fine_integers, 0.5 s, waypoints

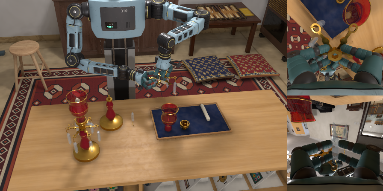R 409 202 204, 51 86 0, -86 51 0, 10, tips 19 -13 108, 19 13 109, -19 13 109, -19 -13 108. L 464 215 262, 2 -3 -100, 83 -56 3, 21, tips 19 18 109, 19 -19 108, -19 -19 109, -19 18 109. Base. Camera 1660 -7 1118, -78 8 -62, 10 100 1
40932,20222,20397,-8042,14195,8060,987,1857,-1282,10844,1857,1326,10867,-1857,1312,10879,-1857,-1298,10841,46404,21525,26171,27437,14562,-8,2114,1864,1835,10853,1857,-1899,10847,-1857,-1854,10910,-1857,1809,10884,0,0,0

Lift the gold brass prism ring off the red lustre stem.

40929,20214,20420,-8038,14201,8071,0,1857,-1081,10670,1857,996,10666,-1857,929,10616,-1857,-928,10581,46907,19272,26191,29635,9351,-71,620,1863,838,10164,1857,-582,10025,-1857,-657,10120,-1857,704,10149,-9,7,4
